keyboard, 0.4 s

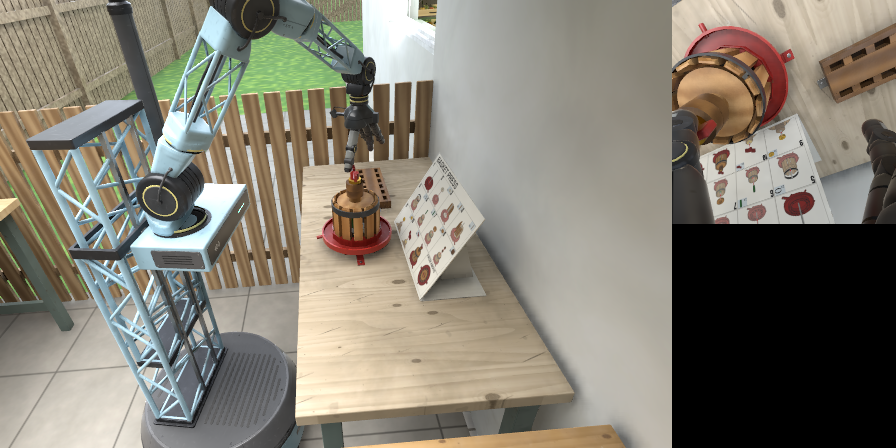R 50 557 1284, -1 100 0, 45 1 89, 152, tips 0 -97 174, 30 124 157, 0 90 178, -30 122 159. Base. Camera 829, -3 54 84, 100 6 0

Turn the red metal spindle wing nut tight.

> d43 s24 thumb 0 4 2
